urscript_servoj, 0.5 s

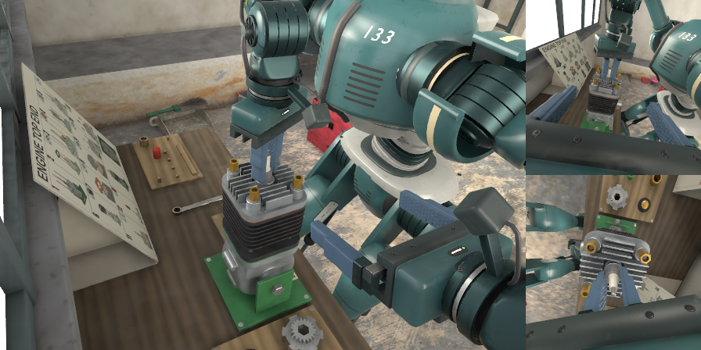R joints 132 -7 -111 95 133 -66 150, 326 104 996, 1 0 -100, 91 41 1, 20. L joints 133 104 -123 111 -22 84 -76, 311 305 1072, 1 -97 -26, -100 -1 0, 110. Torso joints 339. Base. Camera 563 511 1366, -39 -67 -63, -89 45 6
servoj([2.3078, -0.1207, -1.9443, 1.6635, 2.3279, -1.1492, 2.6144]) # right
rq_move(208) # right
servoj([2.3266, 1.8080, -2.1514, 1.9337, -0.3906, 1.4624, -1.3284]) # left
rq_move(1) # left
set_torso([0.339])
set_base([0.000, 0.000, 0.0000])

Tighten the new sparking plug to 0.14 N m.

servoj([2.2657, -0.1046, -1.9086, 1.6637, 2.2761, -1.1816, 2.4450]) # right
rq_move(184) # right
servoj([2.3267, 1.8070, -2.1518, 1.9336, -0.3910, 1.4616, -1.3288]) # left
set_base([0.000, 0.000, 0.0003])
